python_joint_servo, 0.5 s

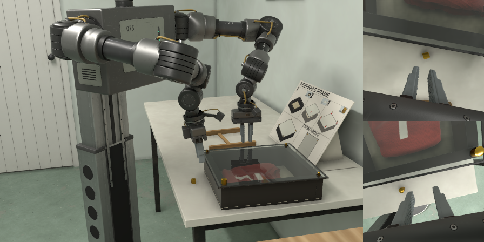R joints 84 -2 -111 116 -71 -21 -19, 358 2 136, 9 10 -99, 71 -71 0, 35. L joints 86 48 -125 126 -59 -24 -66, 357 321 101, 2 0 -100, -74 -67 -2, 18. Torso joints 853. Base. Camera 1066 -993 639, -59 75 -29, 79 61 -4
right.servo_j([1.468, -0.033, -1.936, 2.017, -1.237, -0.373, -0.339])
right.gripper.move(0.035)
left.servo_j([1.504, 0.841, -2.186, 2.199, -1.028, -0.427, -1.153])
left.gripper.move(0.018)
torso.move(0.853)
base.move(0.000, 0.000, 0.000)

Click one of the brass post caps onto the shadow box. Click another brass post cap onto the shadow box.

right.servo_j([1.445, -0.160, -2.041, 2.066, -1.186, -0.511, -0.175])
left.servo_j([1.452, 0.826, -2.166, 2.183, -1.020, -0.477, -1.535])
left.gripper.move(0.022)
